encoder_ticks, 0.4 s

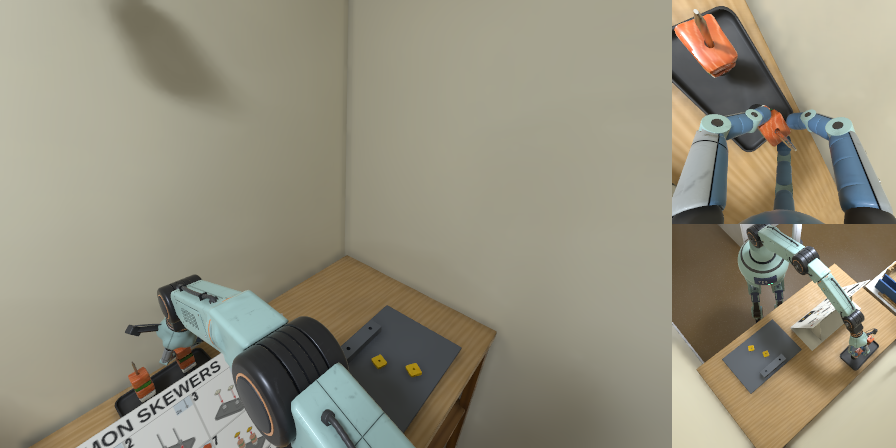R joints -34 62 46 1 38 54, 669 459 117, 39 31 -86, 88 -41 25, 26, tips 0 -26 146, 11 6 142, -22 13 146. Torso joints 317. Base. Camera 58 191 738, 86 -19 -47, -21 -98 0
1666,2753,2570,2055,2486,2664,26,0,-26,146,11,6,142,-22,13,146,317,0,0,2048

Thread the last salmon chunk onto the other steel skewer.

1666,2753,2569,2055,2486,2664,36,0,-32,146,16,9,143,-27,16,146,317,0,0,2048
